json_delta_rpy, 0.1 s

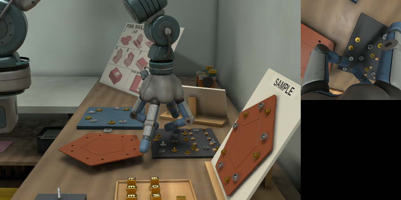R 491 -197 35, 2 2 -100, 70 -72 0, 14, tips 0 -16 128, 124 0 138, 0 16 128, -124 0 138. Base. Camera 81 -976 358, 42 87 -26, 90 -44 0

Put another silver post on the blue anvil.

{"arm": {"position": {"x": -0.3, "y": -0.5, "z": -3.7}, "rotation": {"roll": -0.2, "pitch": 0.1, "yaw": 0.5}, "grip": 0.09}}
